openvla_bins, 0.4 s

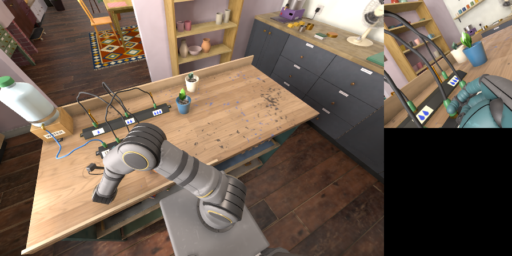R -329 73 658, -59 -47 66, 79 -51 34, 12, tips 15 22 91, 15 57 92, 5 37 62. Base. Head -25 52. Camera 632, 0 -61 -79

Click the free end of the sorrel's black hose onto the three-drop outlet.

145 136 81 152 122 112 39 128 128 128 128 128 128 128 128 128 128 128 128 128 128
